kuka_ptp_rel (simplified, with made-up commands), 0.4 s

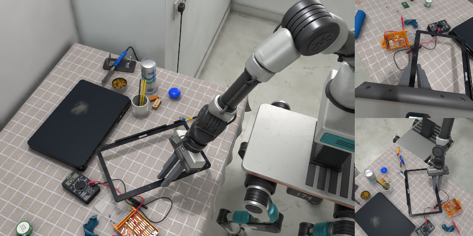R joints -45 51 -7 103 125 10 54, 495 418 822, 36 39 -85, 71 -70 -2, 19. Torso joints 219. Camera 303 918 1854, 18 -58 -80, -94 -35 4

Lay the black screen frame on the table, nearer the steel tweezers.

PTP_REL {A1 -8.39, A2 2.32, A3 -6.18, A4 -3.79, A5 11.67, A6 -8.33, A7 9.14}
GRIP(14.6)
